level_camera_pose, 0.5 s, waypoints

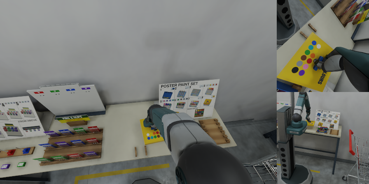R 109 707 292, 58 79 18, -81 57 11, 0, tips 45 52 117, 20 46 120, 5 40 64. Base. Head 83 52. Camera 825, 0 78 62, 100 0 0
R527677323558579518419557511000t500500500i500500500m500500500 B500500500 E500500

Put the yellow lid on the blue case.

Rt493500501i500498499 B649500499
